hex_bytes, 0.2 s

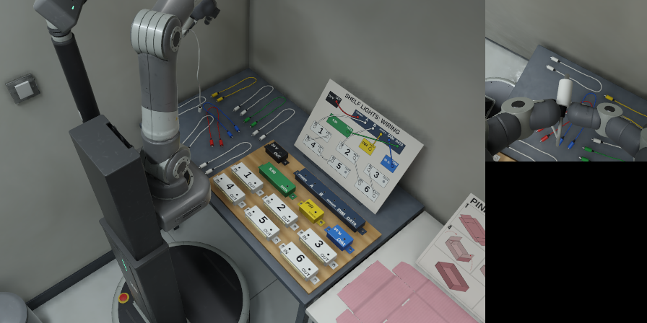R -191 912 1359, -43 88 22, 45 0 89, 5, tips 0 -17 160, 30 95 176, 0 11 161, -30 95 176. Base. Camera 2187, 0 76 64, 100 0 0

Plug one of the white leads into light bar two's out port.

7F578F68B7DC79D956FFF800800800800800800800800800800800800800800800
